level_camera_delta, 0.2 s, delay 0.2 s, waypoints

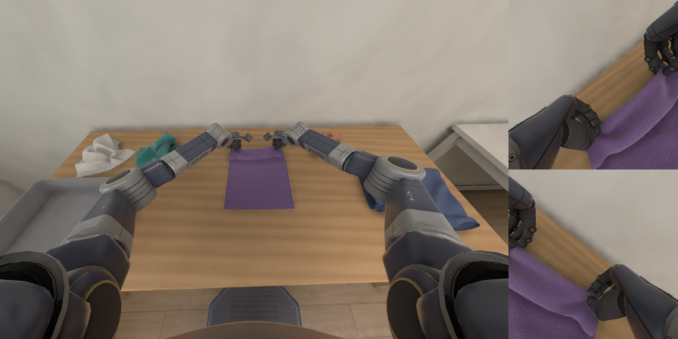R 107 590 596, -10 99 8, -12 -9 99, 0, tips 16 45 121, 21 59 126, 4 57 125, -13 51 122, -28 52 110. L -83 588 585, 9 99 8, -9 8 -99, 0, tips 20 -46 121, 24 -60 126, 4 -56 125, -13 -52 122, -28 -54 110. Base. Head 0 52. Camera 1427, 0 79 62, 100 0 0

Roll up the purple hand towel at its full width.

R499483472529502505500t504527485i499477490m501488495r500499500l500500500 L500482474530498497500t501472484i495524489m501510496r500502500l500500500 B500500500 E501500
